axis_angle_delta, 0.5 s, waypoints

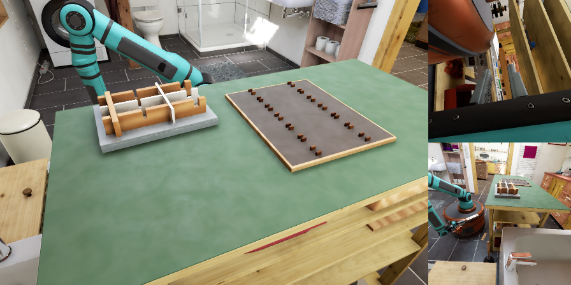R 241 -245 446, 34 94 0, 0 0 100, 28. Base. Camera 1261 112 1253, -79 -4 -62, -5 100 0

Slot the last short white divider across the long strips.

position: 1.3 5.3 -0.3; rotation: -1.00 -0.02 -0.10 0.1; gripper: 2.2
